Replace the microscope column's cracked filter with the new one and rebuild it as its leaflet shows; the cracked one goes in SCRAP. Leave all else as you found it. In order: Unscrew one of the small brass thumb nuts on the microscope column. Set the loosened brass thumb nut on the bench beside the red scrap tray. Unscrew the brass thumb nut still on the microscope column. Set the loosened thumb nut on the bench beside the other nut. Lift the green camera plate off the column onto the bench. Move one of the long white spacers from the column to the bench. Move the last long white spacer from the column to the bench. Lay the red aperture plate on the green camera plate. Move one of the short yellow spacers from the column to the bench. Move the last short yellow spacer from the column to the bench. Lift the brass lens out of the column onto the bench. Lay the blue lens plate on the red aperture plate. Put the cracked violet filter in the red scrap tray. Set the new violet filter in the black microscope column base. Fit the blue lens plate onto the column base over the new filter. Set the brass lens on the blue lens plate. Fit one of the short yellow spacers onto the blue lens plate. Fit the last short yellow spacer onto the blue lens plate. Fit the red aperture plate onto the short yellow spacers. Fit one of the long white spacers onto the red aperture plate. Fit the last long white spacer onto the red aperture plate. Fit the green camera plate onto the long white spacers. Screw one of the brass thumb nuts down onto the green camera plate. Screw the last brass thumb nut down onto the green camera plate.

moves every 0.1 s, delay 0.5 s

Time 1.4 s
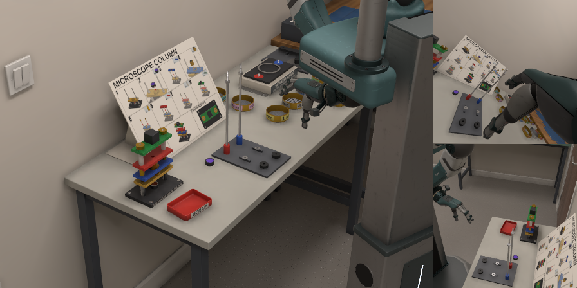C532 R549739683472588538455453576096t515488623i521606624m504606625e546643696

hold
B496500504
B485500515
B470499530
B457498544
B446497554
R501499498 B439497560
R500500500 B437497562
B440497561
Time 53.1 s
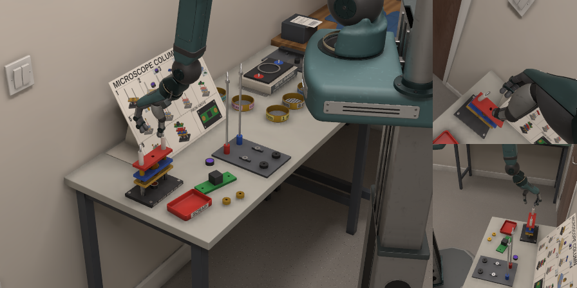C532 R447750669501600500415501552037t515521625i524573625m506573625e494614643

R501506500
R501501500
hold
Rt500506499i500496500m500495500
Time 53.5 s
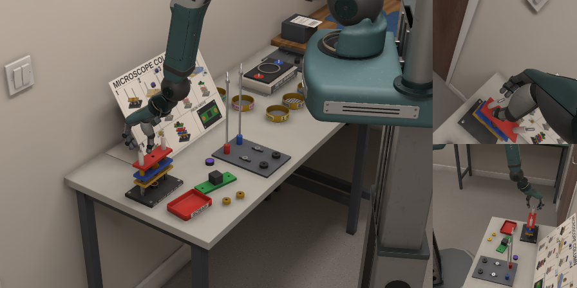C532 R443764667500600500414500551037t515521625i524573625m506573625e492628643

hold
Ri500496500m500495500
Rt500503500i500496500m500495500
Rt500503500i500496500m500495500
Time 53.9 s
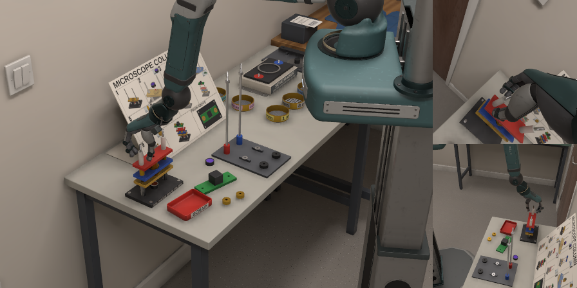C532 R443767667500600500414500551037t515521625i524573625m506573625e492630643

Ri500496500m500495500
Rt500503500i500496500m500495500
Rt500503500i500496500m500495500
Rt499503500i500496500m500495500
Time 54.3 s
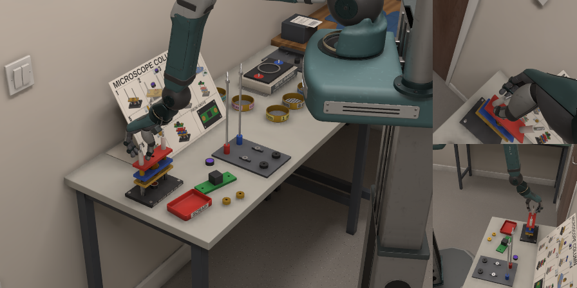C532 R443767667500600500414500551026t516527624i524568625m506567625e492630643

Rt499503500i500496500m500495500
Rt500503500i500496500m500495500
Rt500504500i500496500m500495500
Rt500498500i500495500m500500499
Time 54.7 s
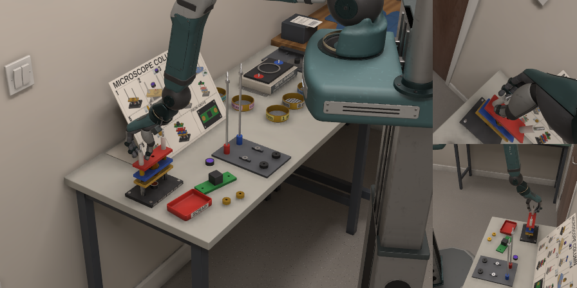C532 R443767667500600500414500551017t516530624i524563625m506561625e492630643

Ri500495500
Rt500502500i500499500m500498499
Rt501508499i499498499m500495499
Rt501512497i499497498m500493498
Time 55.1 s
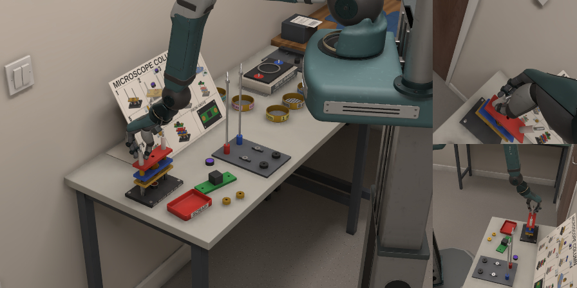C532 R443767667500600500414500551009t515533624i524559625m506556626e492630643

Rt501508498
R500498500t500505498i499498498m500496498
R500489500i499497499
R500477500
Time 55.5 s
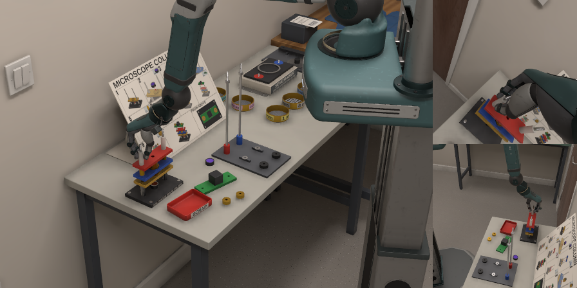C532 R443767667500600500414500551006t515535624i524557626m506555625e492630643

R500462500
R500451499
R500446500
R502450502t499506498
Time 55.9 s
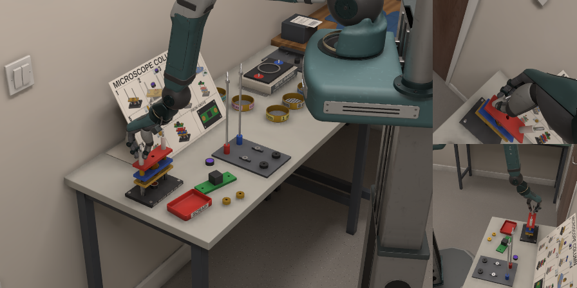C532 R443765667500600500414500551005t516535624i524557625m506554625e492629643

R510464509500502499500t500507498m500496498
R519481518500505499500t500508498m500495498
R529500527500508500500t499507498m500496498
R535513533500510500500t499505499i500498499m500497499
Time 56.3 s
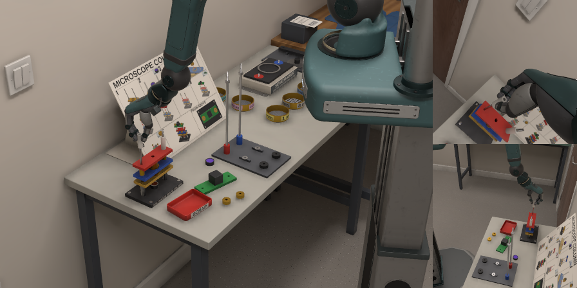C532 R443747667499600500414499551005t516535624i524557625m506554625e494611642

R537523534500511500500
R536528534500510500500
R534533532500509500500
R530538528500508500500
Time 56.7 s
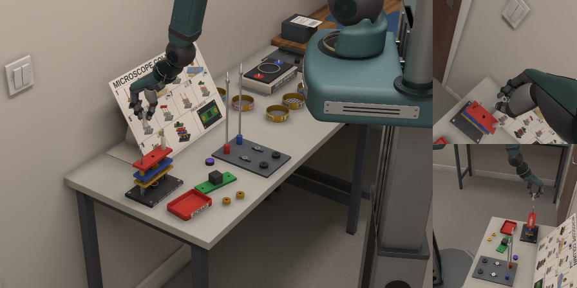C532 R450738674500600500417500556005t516535624i524557625m507554625e499602645

R524545522500507500500t500507498m499496498
R517550515500505500500m499495498
R510553509t500509497i499497499
R504554504
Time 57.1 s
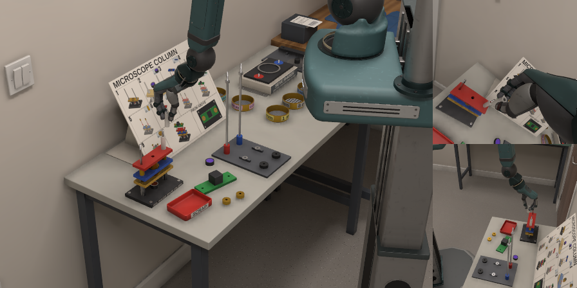C532 R464749687500600500426500567006t515535624i524557625m507554625e504611655

R502555501i499496499m500494497
R501553500
R501544500
R500532500
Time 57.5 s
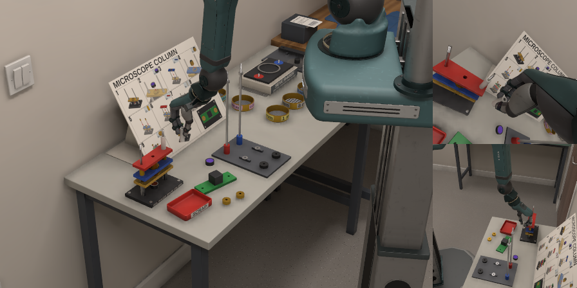C532 R471769693500600499431500573005t516535624i524557625m506554625e507630661

R500517500
Rt499507498i499497499m499495498
Rt499505498i499498499
hold
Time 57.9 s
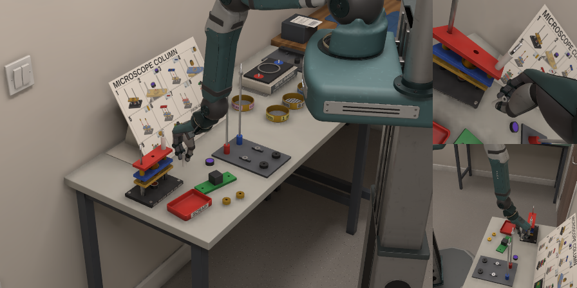C532 R472790693500600500431501573005t516536624i524557625m507554625e509652659

R500500500m500496498
R500504500i500498500
R500508500
R500506500
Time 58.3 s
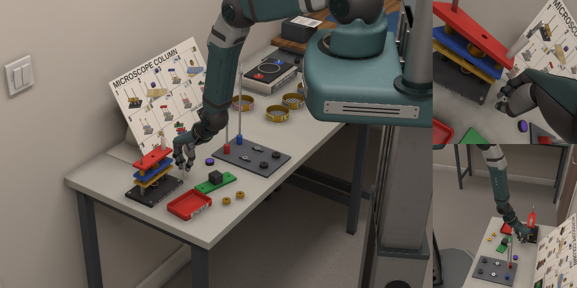C532 R472794693500600500431500573005t516535624i524557625m506553625e510657658

hold
R500500500
hold
Rt499505499i500499499
